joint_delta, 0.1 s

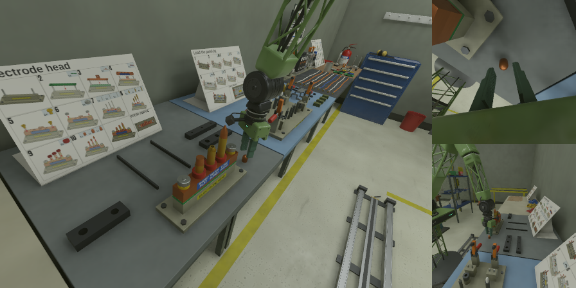R joints 7 41 123 0 16 111, 717 -79 33, 1 0 -100, 88 -47 1, 34. Torso joints 683. Base. Camera 460 468 446, 49 -68 -55, -76 -64 12

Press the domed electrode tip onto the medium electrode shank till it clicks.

R500518503500479500500 B500500500
